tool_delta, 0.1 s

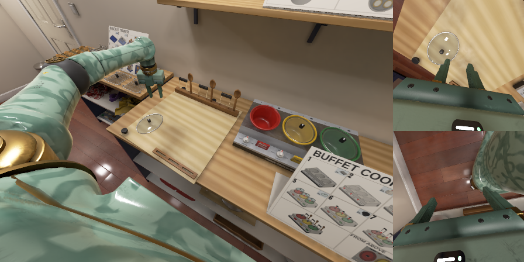R 304 903 -200, -13 97 -22, -87 0 49, 110. L -203 424 592, 0 100 0, 100 0 -4, 40. Base. Head 30 50. Camera 1461, 0 77 64, 100 0 0

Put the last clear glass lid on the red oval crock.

R500500500500500500500 L499498504500500502500 B500500500
